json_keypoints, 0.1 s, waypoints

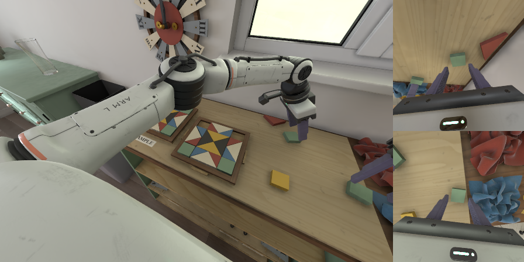R 479 -331 65, -1 0 -100, -29 -96 0, 63. L 628 -151 65, 22 -47 -86, 91 42 0, 63. Base. Head 27 46. Camera 142 36 425, 62 31 -72, 45 -89 0
{"right": {"points": [479.5, -330.6, 185.2, 490.4, -291.2, 65.1, 466.6, -370.3, 65.4]}, "left": {"points": [601.8, -95.0, 167.6, 665.9, -133.4, 64.9, 590.5, -168.4, 64.6]}, "base": [0.0, 0.0, 0.000], "head": [0.469, 0.808]}

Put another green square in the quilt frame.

{"right": {"points": [479.7, -330.7, 184.5, 490.6, -291.3, 64.4, 466.8, -370.4, 64.7]}, "left": {"points": [604.0, -95.8, 144.2, 668.1, -134.2, 41.5, 592.8, -169.3, 41.2]}, "head": [0.487, 0.797]}
